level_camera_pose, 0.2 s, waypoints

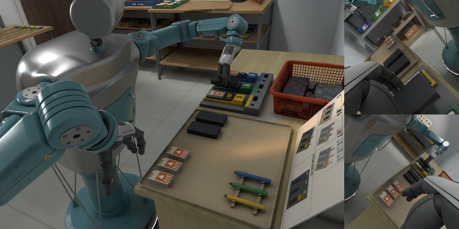R -132 365 389, -1 100 0, 33 0 95, 96, tips 15 -12 123, 21 106 124, 4 106 125. L 177 481 996, 0 100 -1, 44 1 90, 47, tips 15 -16 125, 21 -78 125, 4 -78 126. Base. Camera 1317, -5 54 84, 100 9 0
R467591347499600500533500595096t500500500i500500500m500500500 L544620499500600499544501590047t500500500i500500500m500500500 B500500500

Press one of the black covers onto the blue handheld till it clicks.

L550620512500600500545500590033t502470493i499519496m500511498
